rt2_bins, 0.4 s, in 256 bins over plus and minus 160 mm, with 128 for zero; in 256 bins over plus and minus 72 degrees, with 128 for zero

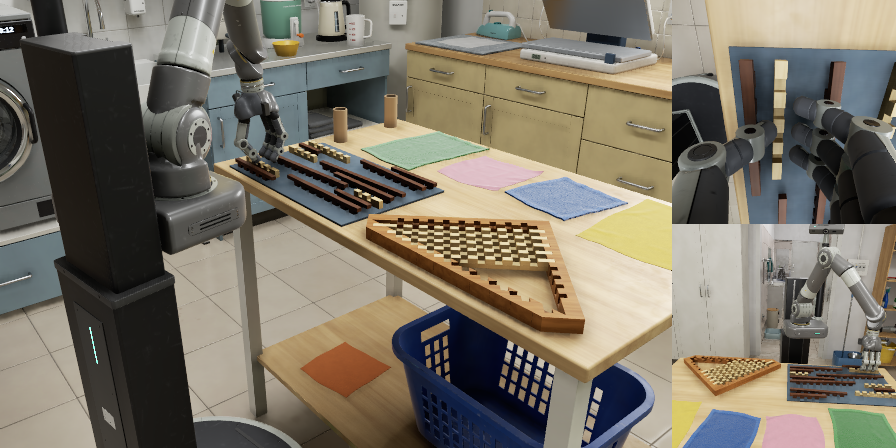R 492 279 49, 7 -1 -100, 98 -18 7, 14, tips 0 -20 175, 30 18 178, 0 18 178, -30 18 178. Base. Camera -572 -1050 612, 65 64 -42, 70 -72 -2

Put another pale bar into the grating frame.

0 126 128 120 128 128 128 230 128 128 128 128 128 128 128 128 128 128 128 128 128 128 128
